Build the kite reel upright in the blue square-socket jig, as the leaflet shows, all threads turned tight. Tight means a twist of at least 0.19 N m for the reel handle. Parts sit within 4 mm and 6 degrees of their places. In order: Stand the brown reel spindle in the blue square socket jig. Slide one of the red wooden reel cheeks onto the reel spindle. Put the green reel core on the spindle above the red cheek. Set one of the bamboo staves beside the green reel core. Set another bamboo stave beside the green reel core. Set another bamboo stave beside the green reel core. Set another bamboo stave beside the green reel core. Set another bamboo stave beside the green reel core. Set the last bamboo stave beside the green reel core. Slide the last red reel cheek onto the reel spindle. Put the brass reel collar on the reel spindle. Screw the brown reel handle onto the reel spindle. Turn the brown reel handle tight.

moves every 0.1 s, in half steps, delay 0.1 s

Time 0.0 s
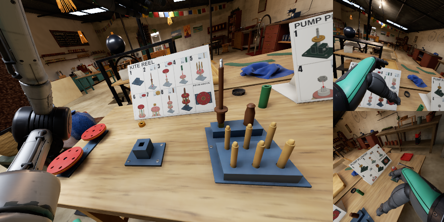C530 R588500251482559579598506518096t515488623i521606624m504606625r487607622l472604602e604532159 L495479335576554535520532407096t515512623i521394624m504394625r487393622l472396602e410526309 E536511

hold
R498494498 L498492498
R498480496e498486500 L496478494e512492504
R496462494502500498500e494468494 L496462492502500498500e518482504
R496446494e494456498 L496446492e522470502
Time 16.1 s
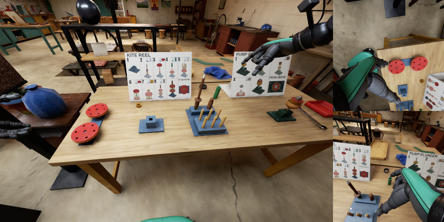C543 R584546367450587507513500599072t515488623i515605624m506544575r491540566l479539560e617539262 L381566312574541553533409524096t515512623i521394624m504394625r487393622l472396602e372517209 E495532

L498502496498502502500
hold
hold
hold
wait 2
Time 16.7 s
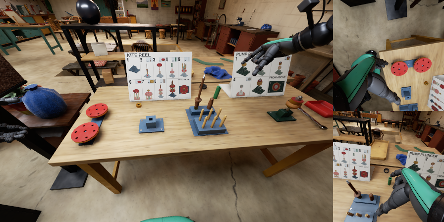C543 R584546367450587507513500599072t515488623i515605624m506544575r491540566l479539560e617539262 L381567311574542552534409525096t515512623i521394624m504394625r487393622l472396602e372516209 E495532

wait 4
Lr500501500
Li501500500m501500500r500518501l500506503
Li502500500r501548490l503533507
Li502500500m502500500r502562461l507559489
Lr502542450l507555460
Lr501515463l502528455
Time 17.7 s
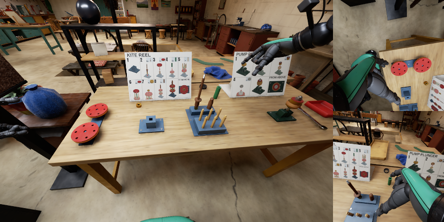C543 R584546367450587507513500599072t515488623i515605624m506544575r491540566l479539560e617539262 L381567311574542552534409525096t515512623i523394624m506394625r489454596l478447601e372516209 E495532

Lr501501482l501504471
Ll500499492
Lr500500496l501500498
Lr500500498l501500498
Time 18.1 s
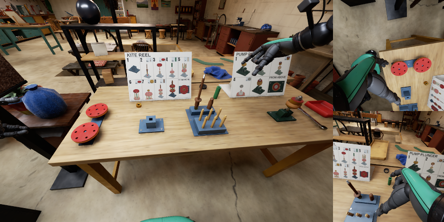C543 R584546367450587507513500599072t515488623i515605624m506544575r491540566l479539560e617539262 L381567311574542552534409525096t515512623i523394624m506394625r490460567l479461562e372516209 E495532

hold
hold
R490512500t500503501i500492502 L504516500t500497501i500506501m500503500l500500499
R476526503t500508502i500486502 L506534502t500492501i500511501m500508500
R460542506t500511501i500484501 L510554504t500488501i501514501m500512500
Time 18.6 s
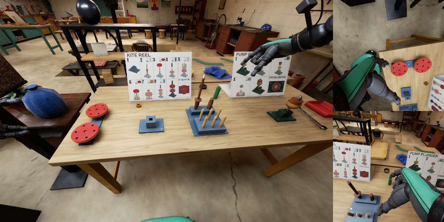C543 R582549367450587507513500599064t515491624i515597625m506544575r491540566l479539560e617539262 L381570311574542552534409525094t515509624i523401625m506397625r490460566l479461560e372517209 E495532

R448554508t500512500i500488500 L512568507t500488500i501512500m500512500
R436566509t500510500i500489500 L514584507t500488500i500511500m500512500
R430576511t500511500i500488500 L514590507500498502500t500488500i500511500m500512500
R426580511500498498500t500512500i500489500 L514584505t500486500i500511500m500512500
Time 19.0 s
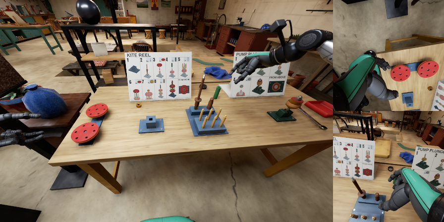C543 R570561368450587506513500599041t515506625i515580626m506544575r491540566l479539560e617543263 L384585313574542552534409525062t515493624i524417626m506414625r490460566l479461560e371522212 E495532

R426578511t500510500i500489500 L512572505t500488500i500512500m500512500
R430568511t500510500i500494500 L508552504t500490500i500505500m500512500
R436556509t500509500i500496500 L506536502t500493500i500505500m500505500
R444540506t500501500i500498500 L504518500t500498500m500504500
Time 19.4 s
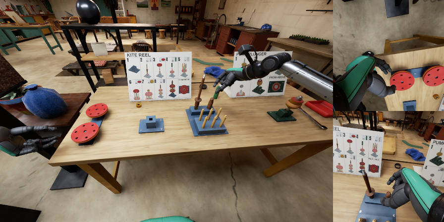C543 R556575370451587506512500599023t515519625i515571626m506543574r491540566l479539560e614547266 L386597314574543552535410525037t515479624i524427626m506428625r490460566l479461560e370526214 E495532

R452528506t500509498i501487497m500500498r499501499l500500499 Lt500501500i500501500m500501500
R458522508t500502500i500499500m499500500r499500500l500499500e487504519 Lt500493499i499505499m500505499r500500499l500500499
R458516508t500505499i500497499m499500500l500499500 Lt500498500i500501500m500501500r500500499l500499500
R462510506t500501501i499506501m500500501r500500501l500500501 Lt500494499i500503499m500503499
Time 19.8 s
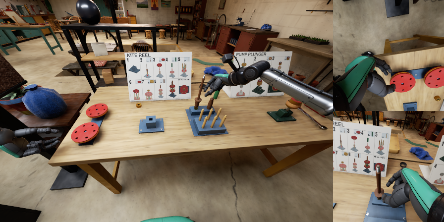C543 R547580371451587506512500599016t515523624i516565625m506543574r490540565l479539559e611550269 L386598314574543553535410525030t515476624i523431625m506431625r490460566l479461559e370527215 E495532

R468510503498500500500l500501500 Lt500502500i500498500m500499500r500500501
R482506503
R492500502 Ll500501500
R500498500 L500498500
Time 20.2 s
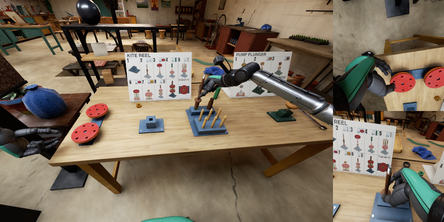C543 R542582371451587505512501599016t515525625i515569625m506543574r490540566l478539560e609551273 L386598314574543553535410525032t515477624i523430625m506430625r490460566l478461560e370527215 E495532

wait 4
R500500502502500500500t500504500i500497500
Rt500507500i500495500
Ri500495500
Rt499506500i500495500
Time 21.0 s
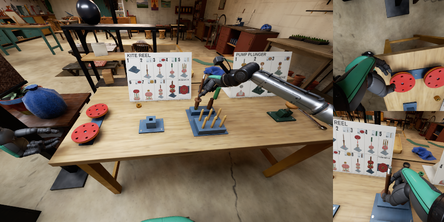C543 R542582372451587506512500599012t515528625i515567625m506543574r490540566l478539560e609551273 L386598314573543553535410525032t515477624i523430625m506430625r490460566l478461560e370527215 E495532

Rt500505500i501495500
R500498498t500505500i501495500
Rt500506500i500495500
Rt500506500i500495500
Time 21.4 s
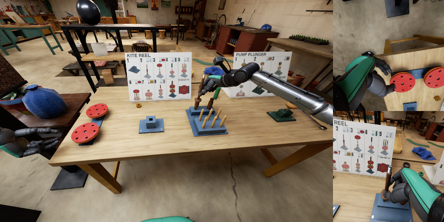C543 R542582371451587506512500599001t515535625i516560626m506543574r490540566l478539560e609551273 L386598314574543553535410525032t515477624i523430625m506430625r490460566l478461560e370527215 E495532

Rt500504498i500496498
Rt501508497i502492497m500500498r500500498l501500498
Rt501511496i502490496m500500497r500500497
Rm500500497r500500497l501500497
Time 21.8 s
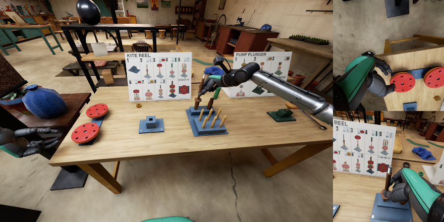C543 R542582371451587506512500599000t515537625i516559625m506544573r490540565l479539559e609551272 L386598314574543553535410525032t515477624i523430625m506430625r490460566l478461560e370527215 E495532

Ri501490497m500500497r500500497
Rm500500497r500500497l501500498
Rm500500497r500500497l500500498
hold
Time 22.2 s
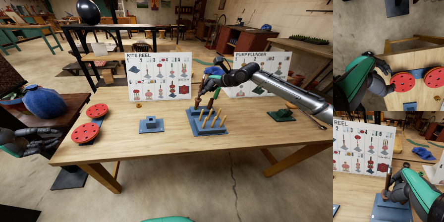C543 R542582371451587506512500599000t515537625i516559625m506544570r490540562l479539556e609551273 L386598314574543553535410525032t515477624i523430625m506430625r490460566l478461560e370527215 E495532

R500490500m500500497r500501497l500500498
R500476500
R500460500m500500497r500501498l500501498
R500454498
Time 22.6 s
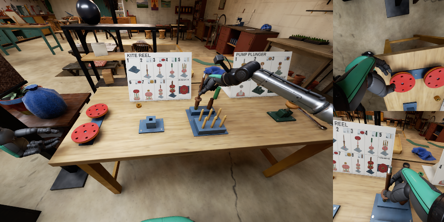C543 R542579372451587506512500599000t515537625i516559625m506544566r490541558l479540553e609550273 L386598314573543553535410525032t515477624i523430625m506430625r490460566l478461560e370527215 E495532

R500448498m500500497r500501498l500501498
R500442500
R490436496
R472432489m500501499r499502499l500501499
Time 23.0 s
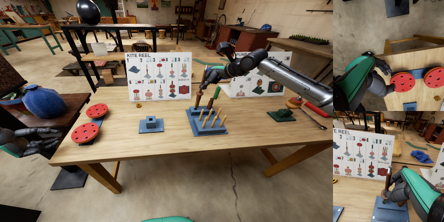C543 R542568372451587506512499599000t515537625i516559625m507544563r490542556l478541551e608547275 L386598314573543553535410525032t515477624i523430625m506430625r490460566l478461560e370527215 E495532

R445442480
R419466470e483488523
R400490462e477496527
R394500461e471500531
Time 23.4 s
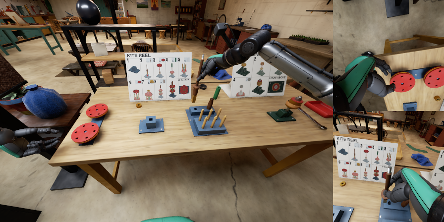C543 R530559366451587506512499599000t515537625i516559625m507545562r490543555l478542551e605545279 L386598314573543553535410525032t515477624i523430625m506430625r490460566l478461560e370527215 E495532

R392500461e466502536
R392500461e458500540
R392500461498500500500
R394498461
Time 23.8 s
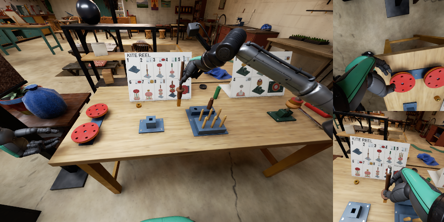C543 R509559357451587507512499599000t515537625i516559625m507545562r490543555l478542551e596545286 L386598314573543553535410525032t515477624i523430625m506430625r490460566l478461560e370527214 E495532

R396500461
R396500460500502500500
R406506466e441498535
R425518471e455500524
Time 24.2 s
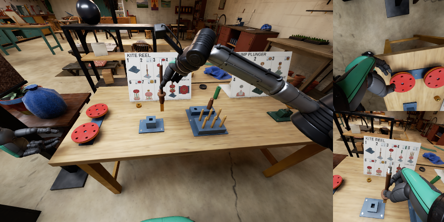C543 R488559349451587507513500599000t515537625i516559625m507545562r490543555l478542551e584545294 L386598314573543553535410525032t515477624i523430625m506430625r490460566l478461560e370527214 E495532

R451528482
R477532489
R494526496
hold
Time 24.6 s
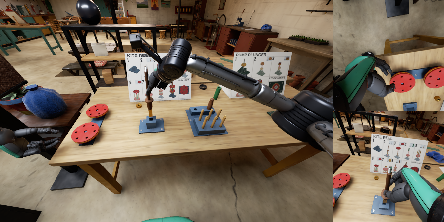C543 R479565345451587507513500599000t515537625i516559625m507545562r490543555l478542551e580548295 L386599314574543553535410525032t515477624i523430625m506430625r490460566l478461560e370527215 E495532

hold
hold
R500500500
R500502500
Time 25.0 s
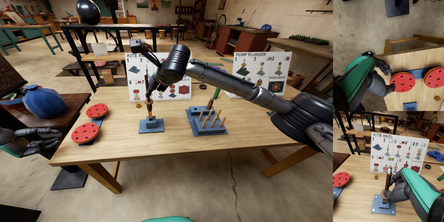C543 R479566345451587507513500599000t515537625i516559625m507545562r490543555l478542551e580548295 L386598314574543553535410525032t515477624i523430625m506430625r490460566l478461560e370527215 E495532

R500506500500502502500
R500508498500504502500
R502508498500506502500
R500506498
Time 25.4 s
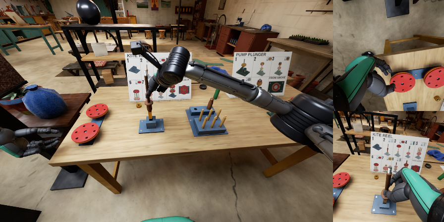C543 R479567345450586507515500599000t515537625i516559625m507545562r490543555l478542551e580549295 L386598314573543553535410525032t515477624i523430625m506430625r490460566l478461560e370527215 E495532

R500508500500504500500
R500510500
R500510500
R500512498
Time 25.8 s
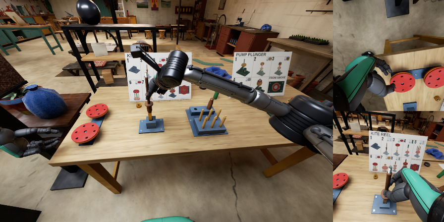C543 R479569345450586509517500599000t515537625i516559625m507545562r490543555l478542551e579550295 L386598314573543553535410525032t515477624i523430625m506430625r490460566l478461560e370527215 E495532

R500512498
R502512498
R502510500
R500510500
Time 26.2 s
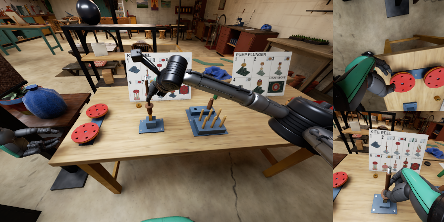C543 R479572345450586508517500599000t515537625i516559625m507545562r490543555l478542551e580551294 L386598314574543553535410525032t515477624i523430625m506430625r490460566l478461560e370527215 E495532

R500510500
R500510500
R500510500t503511497
R500510500
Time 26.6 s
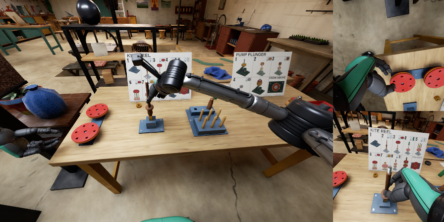C543 R479574345450586509517500599000t515537625i516559625m507545562r490543555l478542551e580552294 L386598314574543553535410525032t515477624i523430625m506430625r490460566l478461560e370527215 E495532

R500512498
R500512498
R500512500
R500510500
